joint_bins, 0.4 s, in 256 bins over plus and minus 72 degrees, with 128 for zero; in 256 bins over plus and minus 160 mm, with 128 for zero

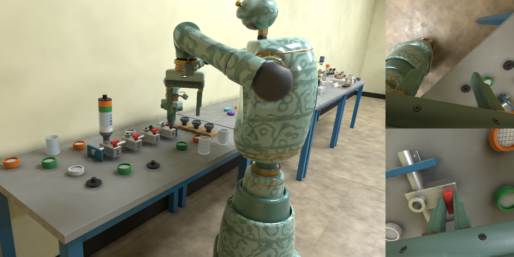R joints 101 38 -117 101 -115 75 -18, 479 -197 93, 0 1 -100, -87 50 0, 13. L joints 98 92 -69 131 -125 133 83, 319 397 318, 0 0 -100, 100 3 0, 74. Torso joints 296. Base. Camera 180 1270 542, 12 -95 -30, -99 -14 5

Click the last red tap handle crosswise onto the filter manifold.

127 127 128 126 128 127 128 18 128 128 128 128 128 128 128 171 128 128 128 128
